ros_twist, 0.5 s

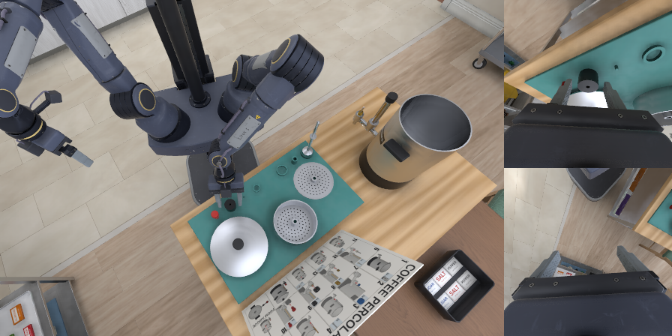R 251 -360 293, 0 0 -100, 64 77 0, 110. L 426 16 43, 39 -9 -92, 21 98 0, 60. Base. Camera 680 55 872, -40 8 -91, 27 96 -3

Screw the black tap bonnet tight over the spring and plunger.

right_twist: {linear: {x: 0.000, y: 0.000, z: 0.000}, angular: {x: 0.00, y: 0.00, z: 0.00}}
right_gripper: {position: 0.110}
left_twist: {linear: {x: 0.000, y: 0.000, z: -0.021}, angular: {x: 0.00, y: -0.01, z: 0.00}}
left_gripper: {position: 0.060}
cmd_vel: {linear: {x: 0.000, y: 0.000}, angular: {z: 0.000}}
